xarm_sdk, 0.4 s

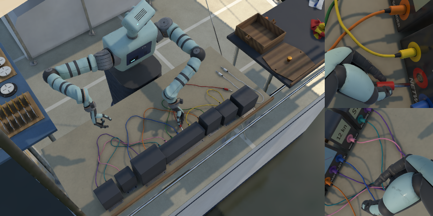R 443 -419 220, 56 66 -50, 18 -68 -71, 18, tips 13 18 105, 13 61 105, 5 36 62. L 609 -54 38, 71 -54 -46, 1 -64 77, 3, tips 12 -28 104, 13 -50 106, 6 -37 56. Base. Camera 1297 -641 1628, -45 30 -84, 60 80 -3
right.set_servo_cartesian([443.4, -419.0, 219.7, -124.9, -30.0, -20.9])
right.set_gripper_position(190)
right.move_thumb(12.6, 18.2, 104.8)
right.move_index(12.8, 61.2, 105.1)
right.move_middle(5.4, 36.5, 62.4)
left.set_servo_cartesian([608.6, -53.5, 38.1, 120.7, -26.9, 37.8])
left.set_gripper_position(29)
left.move_thumb(12.3, -28.4, 104.1)
left.move_index(13.5, -50.0, 105.5)
left.move_middle(5.8, -37.5, 55.7)
base.move(0.0, 0.0, 0.0)

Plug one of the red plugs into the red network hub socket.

right.set_servo_cartesian([443.3, -418.9, 219.8, -125.0, -30.0, -20.8])
right.set_gripper_position(189)
right.move_thumb(12.5, 17.9, 104.8)
right.move_index(12.5, 61.2, 105.2)
right.move_middle(5.4, 36.7, 61.7)
left.set_servo_cartesian([620.7, -47.0, 42.5, 120.7, -26.9, 37.8])
left.set_gripper_position(0)
left.move_thumb(13.3, -32.4, 103.0)
left.move_index(14.1, -45.3, 104.2)
left.move_middle(5.7, -37.5, 55.0)
base.move(0.0, -0.1, 0.0)
